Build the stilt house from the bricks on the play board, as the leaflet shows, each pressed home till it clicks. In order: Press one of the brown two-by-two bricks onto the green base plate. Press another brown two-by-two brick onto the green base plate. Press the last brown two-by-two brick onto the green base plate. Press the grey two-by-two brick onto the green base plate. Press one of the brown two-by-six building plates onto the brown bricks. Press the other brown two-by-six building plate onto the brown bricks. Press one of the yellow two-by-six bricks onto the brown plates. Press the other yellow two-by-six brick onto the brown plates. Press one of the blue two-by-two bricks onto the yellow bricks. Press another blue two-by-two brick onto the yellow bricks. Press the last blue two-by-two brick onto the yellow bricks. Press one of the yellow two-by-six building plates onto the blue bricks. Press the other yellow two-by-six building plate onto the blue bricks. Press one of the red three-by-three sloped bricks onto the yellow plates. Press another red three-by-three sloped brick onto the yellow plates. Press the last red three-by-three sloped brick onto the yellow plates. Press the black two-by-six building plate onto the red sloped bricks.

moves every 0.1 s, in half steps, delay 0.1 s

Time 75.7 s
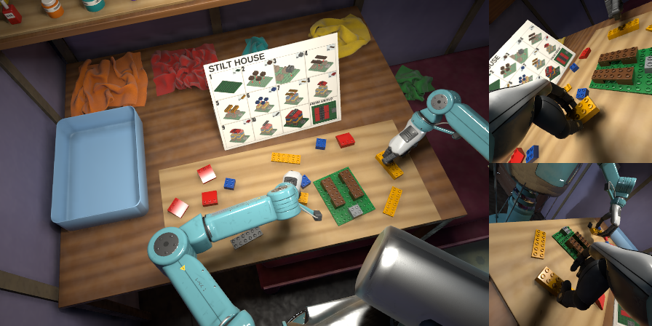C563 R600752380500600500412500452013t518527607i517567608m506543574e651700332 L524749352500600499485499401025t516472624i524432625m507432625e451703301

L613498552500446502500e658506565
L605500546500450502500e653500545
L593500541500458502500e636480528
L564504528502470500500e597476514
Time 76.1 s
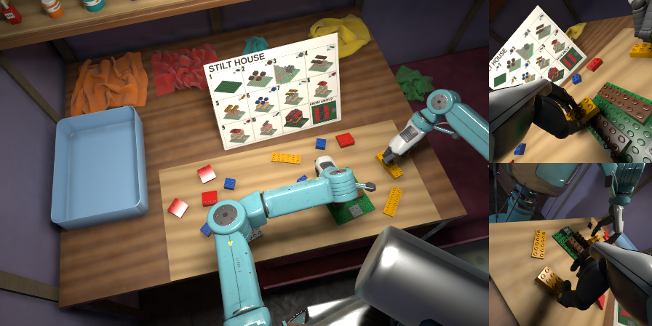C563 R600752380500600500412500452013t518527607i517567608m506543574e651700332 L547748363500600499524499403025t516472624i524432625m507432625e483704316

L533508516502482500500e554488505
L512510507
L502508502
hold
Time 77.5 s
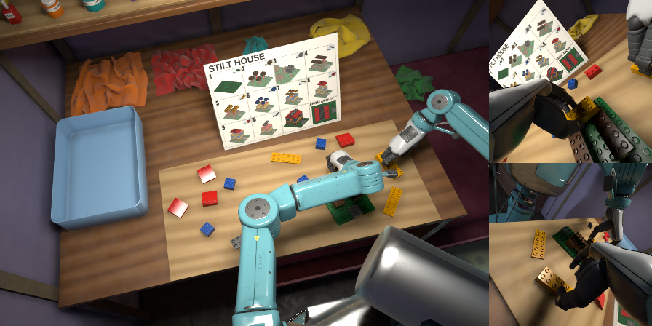C563 R600752380500600500412500452038t518513621i517586624m505547599e651700332 L557750367500600500538500407025t516472624i524432625m505433625e497702317

Rt497488499i505508498m502538508
Rt497495498m501519500
Rm501509499
Rt500504501i501498500m501496499 L502500500
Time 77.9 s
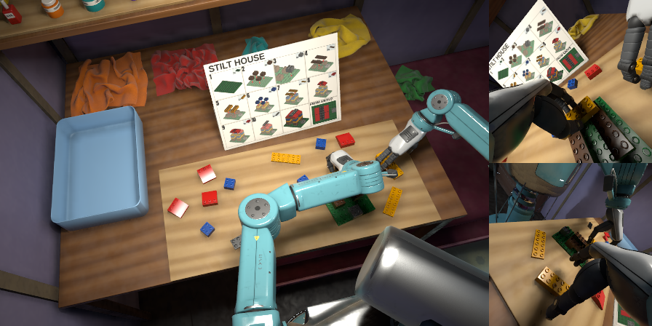C563 R600752380500600500412500452096t516489624i523603625m506603626e651700332 L557750367500600500538500407025t516472624i524432625m505433625e497702317

R500504500t500510501i501493500m500488500 L502506500502502500500
R500506502t500516501i501491499m500488500 L504510502
R498506502t500514500i500494499m500488500 L500510504
R498506502t500511500i500493499m500488500 L500506502
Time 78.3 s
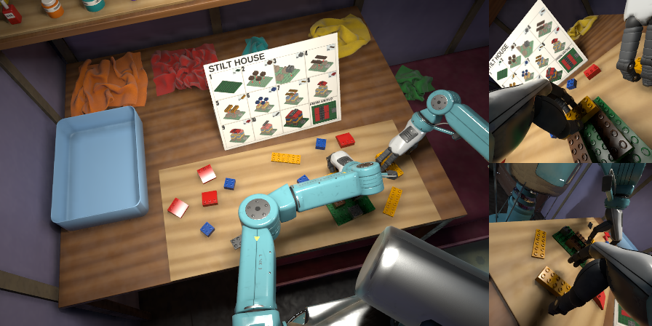C563 R600752380500600500412500452082t515498624i524594626m506595625e650700332 L557751367501600501537500407025t516472624i524432625m505433625e497702317

R500506500t500512500i500489500m500488500 L498504498
R500506502500498500500t500507500i500489500m500489500
R500508502t500505500i500490500m500495500 L500504496
R500512500t500503500i500495500m500496500 L502504496
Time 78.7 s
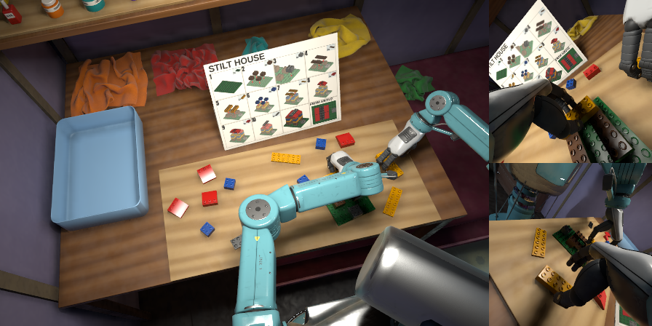C563 R600753380500600500413500451055t515512624i524583626m506581625e650701332 L557752368501600501537501407025t516472624i524432625m505433625e497703317

R500524500t500504500i500498500 L502502500t503463483m501519492
R500532502t500499500i500499500m500499500 L502502502
R500530502t500502500i500498500m500499500 L500504502
R500522500t500511499i499493499m500494499 L500506500
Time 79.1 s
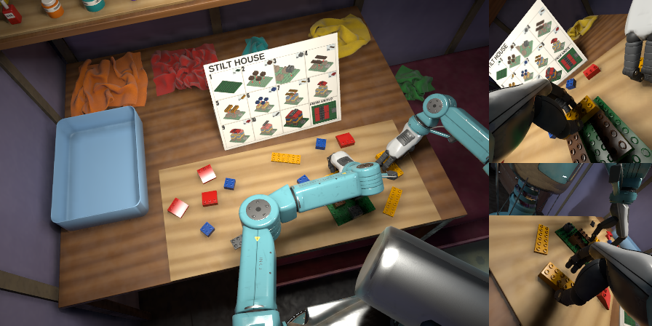C563 R600758380500600500413500451048t515515624i524578626m506578625e648703333 L557752368501600501537500407025t516472624i524432625m507433625e498703317

R500512500t500503500i500497500m500497500 L498514498
Rt500506500i500493500m500492500 L498524498
Rt500508500i500490500m500489500 L498530500
Rt500510500i500489500 L498536500
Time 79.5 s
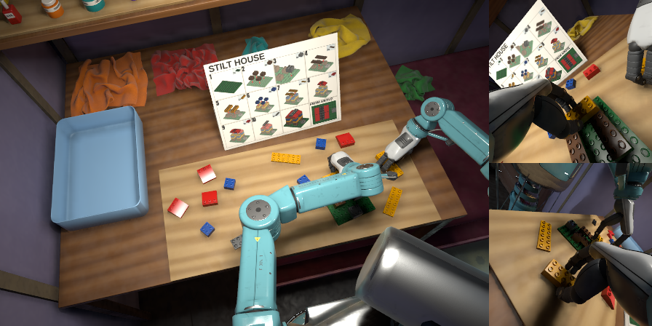C563 R600761380500600500413500451039t515520624i524574625m506574625e648704332 L557752368501600502537501407025t516472624i524432625m507433625e498703317

Rt500509500i500495500m500495500 L498536498498502500500
Rt500509498i500496499m500496498 L498536498
Rt502524492i498489496m500489495 L498536498
Rt504536485i497483494m499483492
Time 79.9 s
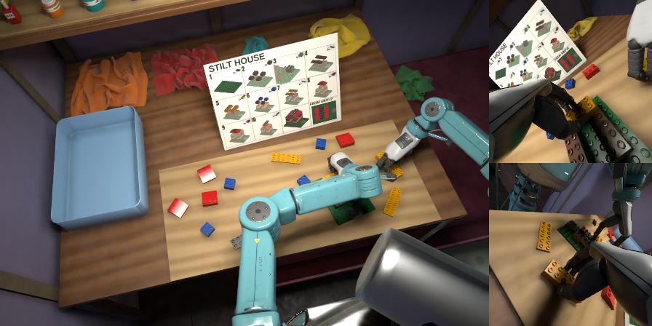C563 R600761380500600500413500451028t515524625i524567626m506567626e648704332 L557753368501600503537502407025t516473624i524433625m507433624e497704317

Rt504534486
Rt504536485i498480493m499481492
hold
R500502504t504535486
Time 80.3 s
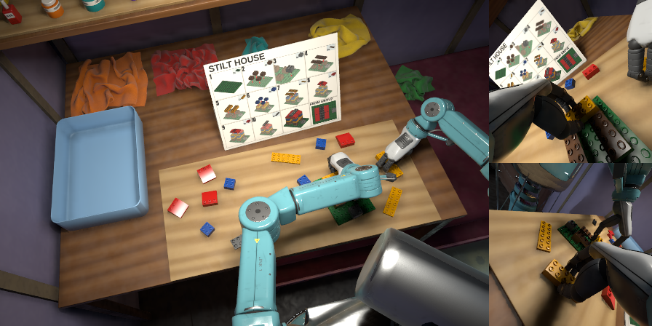C563 R600761380500600500413500451025t515526624i523567625m506566625e648704332 L557754368501600503537502407025t516473624i524433625m507434624e497704317

Rt503533487i497482494m498482493
Rt503530489i497484495m498484494
R500504506t503528490i498485495m499485494
Rt503526491i499486496m500486495
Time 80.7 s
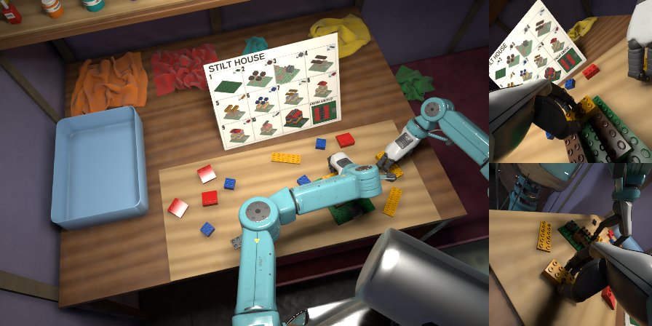C563 R600761380500600500413500451026t515526624i523566625m506566625e648704332 L557754368501600503537502407025t516473624i524433625m507434624e497704317

Rt502524492i499487496m500487495
hold
Rt502523492m499488495
Rt502524492m499487495
R500496504t503536486i497481494m498482492 L500524498t503463484i497518494m498516494
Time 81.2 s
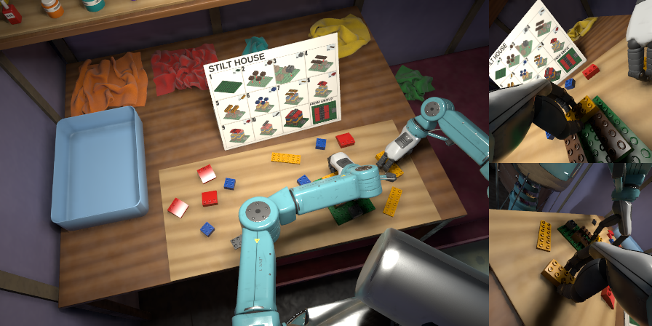C563 R600761380500600500413500451026t516525624i524566625m507566625e647704333 L557754368501600503537502407025t516473624i524433625m507434624e497704317

R500486504500502498500t504539483i497480493m498480491 L500510498t503466487i498516495m499515495
R492474496500514500500t504540483i497479493m498479491 L500504498t501483495i499508498m500507498
R477466485500530500500t505540482e541482482 L498502498t501500500i501500500m501501500
R462466472500546500500e553482473 L500502498t500501500i500499500m500499500
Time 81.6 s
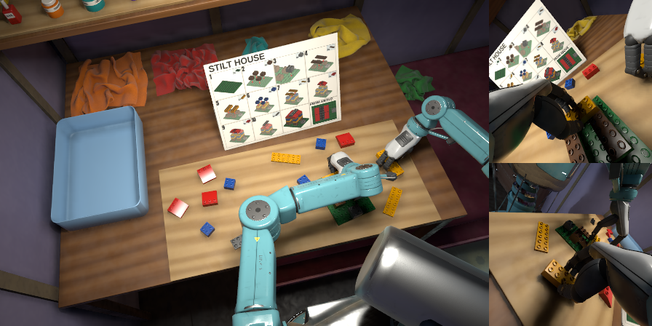C563 R600758380500600500411500455025t515525624i524565625m506565625e650703332 L557753368501600501536501407026t516474624i524433625m507433624e497704317

R454472465500560500500e558484465 L500502498t500501500i500499500m500499500
R450476461500564502500 L500494498t499501500i500498500m500498500
R450476463500562502500 L500482498t500502500i500497500m500497500
R454478467500560502500 L486470497500504500500t499510500i500490500m500490500e480478505
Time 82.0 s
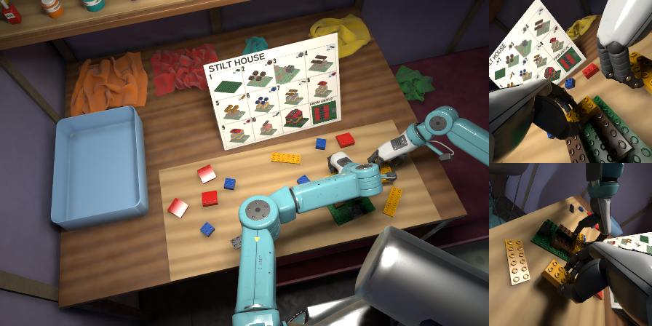C563 R591752374501600500400501493025t515525624i524565626m505565625e661699325 L557753367501600501536500407030t517476624i524431625m507431625e497704317

R456482468500556502500 L467462490500510500500t499509500i500491500
R458486468500552502500 L437470478500520500500t499506500i499495500m499494501
R458488468498552502500 L408486467498530500500
R460492470498552500500 L390500462498536500500e358496464
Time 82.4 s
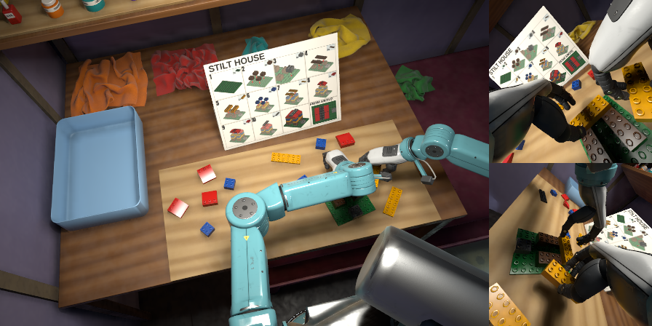C563 R581748367501600500406501534025t515525624i524565626m505565625e665697323 L550746365501600501529501404048t516484624i524422625m507422625e487700317

R460494470500552500500 L383504459498536500500e357492448
R458498468500554500500 L383506457498538500500e360494430
R454502467500558502500 L385506457498538500500e369492415
R454508469500558502500 L385506459498538500500e380488403
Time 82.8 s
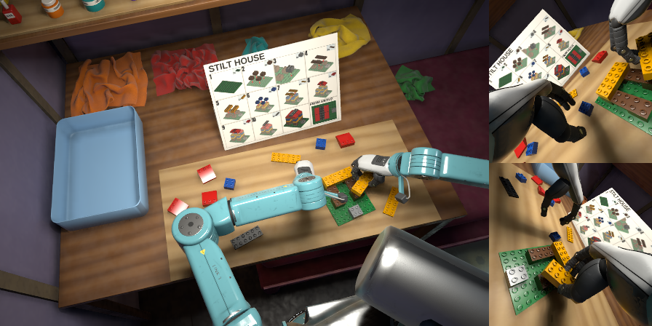C563 R573746360501600500425501567025t515525624i524565626m505565625e661698325 L526746356501600501503501400047t515485624i523423625m506422625e457699307

R458516470500554500500 L385506459498536500500e392484394
R469518478500540500500 L385506459500536500500e405480385
R481514487500524500500i496479492 L385506459500536500500
R494512494500510500500 L394504462498534502500
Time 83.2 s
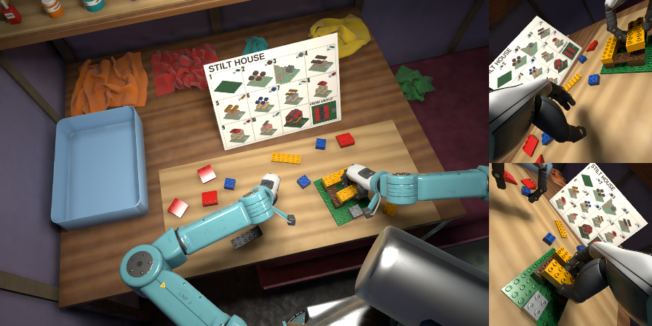C563 R564749354500600500455500589025t515525624i524565626m505565625e649703332 L502747347501600500475500403047t515485624i523423625m506422625e433696284

R500510498 L406504467498530502500
L416502473500528500500
R500504502 L420504473500526500500
L424504472500524500500
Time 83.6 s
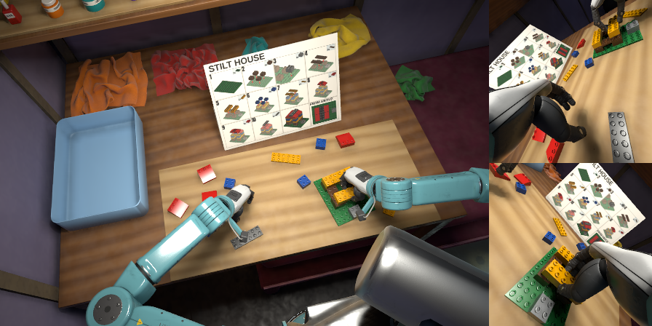C563 R563751353500600500459500591025t516525624i522566626m504565625e647705332 L481748340500600500454500411047t515485624i523423625m506422625e424692263

L428504474498524502500
Rt503540482 L428504474498524502500
L424506472500524500500
L437508478500520500500
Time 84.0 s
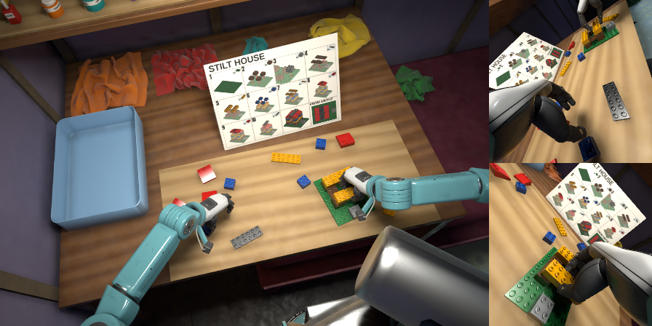C563 R563751353500600500459500591025t516525624i522566626m504565625e647705332 L466748334500600500439500421047t515485624i523423625m506422625e421690251

L463508488500512500500
L486508495498506502500
L496508498
L500506500
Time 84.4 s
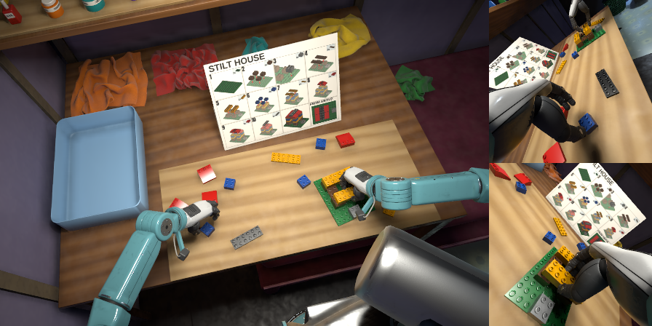C563 R563751353500600500459500591025t516525624i522566626m504565625e647705333 L456750331500600500431500427047t515485624i523423625m506422625e421689247

L500504500500500500500
Rt502540483
hold
hold
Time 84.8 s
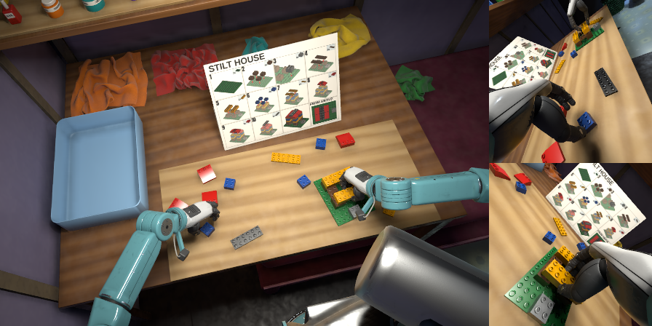C563 R563751353500600500459500591025t515525624i522566626m504565625e647705333 L456751331500600500431500427047t515485624i523423625m506422625e421690247

hold
hold
R500498498 L502500500
R500498496
hold
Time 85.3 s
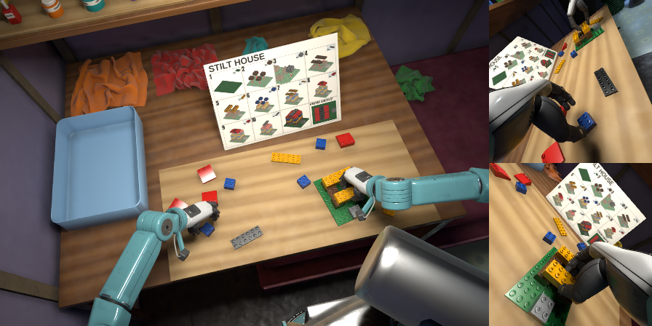C563 R563751353500600500459500591025t515525624i522566626m504565625e647705333 L457751331500600500431500427047t515485624i523423625m506422625e421690247

hold
L500502500
R498502498500500502500 L502512500500494500500
R494504496500498504500 L502524498500490500500
R496506498 L500532498500490500500
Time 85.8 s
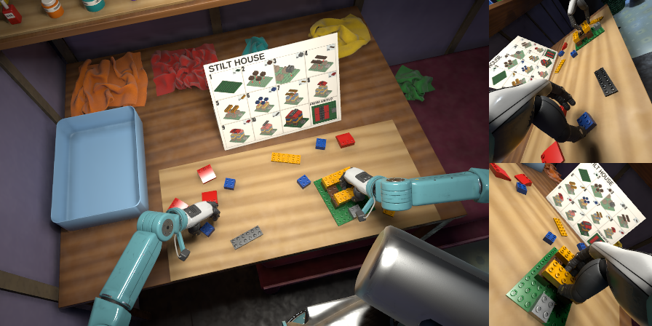C563 R563751353500600500459500591025t515525624i522566626m504565625e647705332 L457752331500600500432500426047t515485624i523423625m506422625e421690247

R498508498 L500536498
R500508500 L500534500
R498506502 L500526500t500497500i500502500m500503500
L500516500t500491500i500508500m500509500
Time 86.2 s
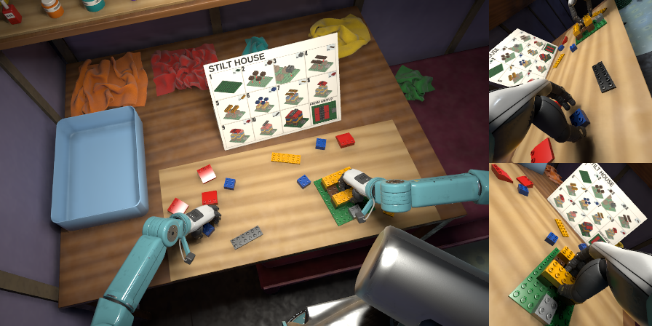C563 R562752352498600500458499591025t514525624i522566625m504565625e647706332 L457759331500600500436499423047t515485624i523423625m506422625e421691248

R498504498 Lt500488500i500511500m500512500
R502504496 L500502500t500489500i500511500m500512500
Lt500491500i500504500m500506500
R504504500 Lt500495498i500502499m500503498
